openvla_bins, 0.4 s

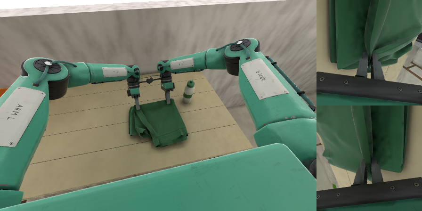R 61 -26 757, 11 94 33, -21 -30 93, 10. L -123 10 731, 12 94 32, 20 30 -93, 7. Base. Head -12 52. Camera 656, 0 -61 -79

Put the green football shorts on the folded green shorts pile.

124 124 148 122 130 128 13 124 124 148 120 129 127 15 128 128 128 128 128
